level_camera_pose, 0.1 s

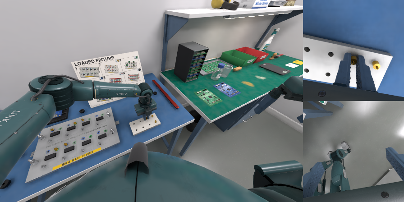R 420 265 200, 0 100 0, 96 -1 -29, 110. L -31 506 354, 0 100 0, 90 0 43, 11. Base. Camera 533, 0 72 70, 100 0 0
R605566300500600500596499471110 L492626338500600500590500543011 B500500500

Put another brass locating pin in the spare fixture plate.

R605566300500600499596500471110 L492625338500600500590500543000
